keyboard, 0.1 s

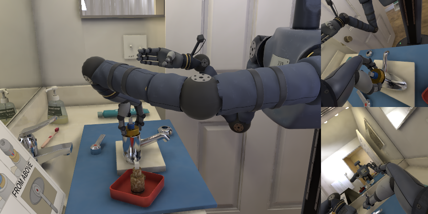R -32 163 1096, -60 5 -80, -77 -31 56, 96, tips 15 -12 123, 21 106 124, 4 106 125, -13 107 122, -28 104 102. L -93 339 841, 0 100 1, -63 0 -78, 42, tips 15 -18 124, 24 -75 126, 6 -75 125, -10 -43 56, -22 -42 51. Base. Camera 453, 0 31 95, 100 1 0

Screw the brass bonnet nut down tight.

L> q1 x14 thumb 1 7 1 index 1 -4 1 middle 0 -3 1
